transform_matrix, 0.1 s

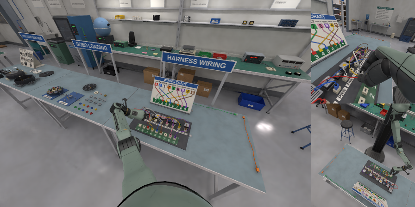R 714 254 937, 47 -16 -87, -8 -99 14, 0, tips 20 43 149, 22 68 150, 8 54 76, -14 51 67. Base. Head 12 42. Camera 112 20 1660, 73 15 -67, 21 -98 0
matrix: 0.880 -0.081 0.467 0.714 -0.006 -0.987 -0.159 0.254 0.474 0.137 -0.870 0.937; gripper: 0.000; thumb: 0.020 0.043 0.149; index: 0.022 0.068 0.150; middle: 0.008 0.054 0.076; ring: -0.014 0.051 0.067
base: 0.000 0.000 0.000
head: 0.209 0.731

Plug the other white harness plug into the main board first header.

matrix: 0.826 -0.082 0.557 0.698 -0.047 -0.996 -0.075 0.266 0.561 0.036 -0.827 0.919; thumb: 0.022 0.058 0.144; index: 0.025 0.053 0.145; middle: 0.008 0.053 0.077; ring: -0.014 0.051 0.068
